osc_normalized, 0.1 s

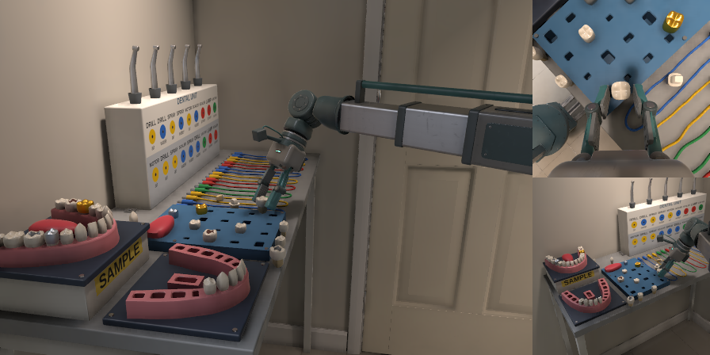R 725 -233 901, 35 42 -84, 75 -66 -1, 35. Base. Camera 538 674 1241, 19 -94 -30, -98 -20 -1

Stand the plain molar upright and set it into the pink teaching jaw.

[-0.011, -0.012, 0.025, 0.000, 0.000, 0.000, 0.15, 0.000, 0.000, 0.000]
